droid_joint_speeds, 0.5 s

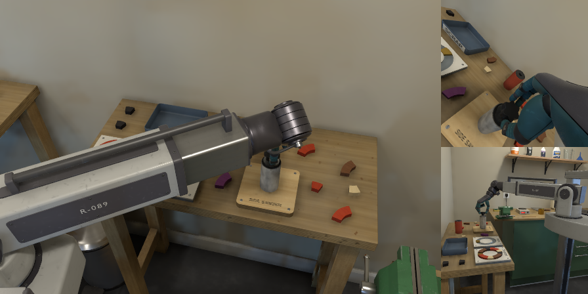R joints 68 91 107 34 -77 -70, 378 -535 149, 0 0 -100, 100 -4 0, 36, tips 17 22 122, 23 74 123, 6 73 123, -8 29 70, -17 30 60. Torso joints 715. Base. Camera -318 -426 883, 70 2 -71, 0 -100 -2

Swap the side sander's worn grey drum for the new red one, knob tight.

[-0.09, 0.01, -0.081, -0.33, 0.46, 0.85, 0.54, -0.001, -0.006, 0.000, 0.002, 0.001, 0.000, 0.000, 0.003, 0.000, 0.000, 0.004, 0.012, -0.003, 0.002, 0.012, 0.000, 0.000, 0.000, 0.000]
